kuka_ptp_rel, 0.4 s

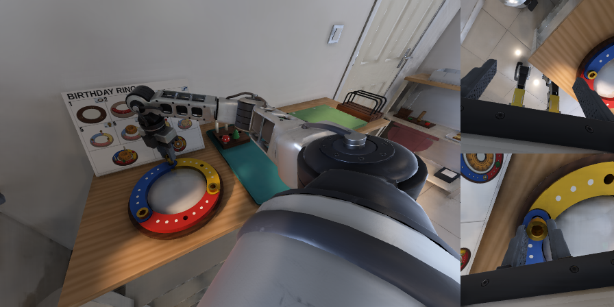R joints 73 44 -69 85 -108 100 -65, 513 -279 77, 2 -10 -99, -98 -20 0, 28. L joints 105 25 -86 86 -77 101 -118, 465 91 235, 0 0 -100, 0 -100 0, 110. Torso joints 354. Base. Head -54 40. Camera 90 -69 437, 45 -62 -64, -81 -58 0

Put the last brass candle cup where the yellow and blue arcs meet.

R: PTP_REL {A1 -0.89, A2 -0.18, A3 -0.45, A4 -0.41, A5 -0.57, A6 -1.22, A7 -0.09}
R: GRIP(19.9)
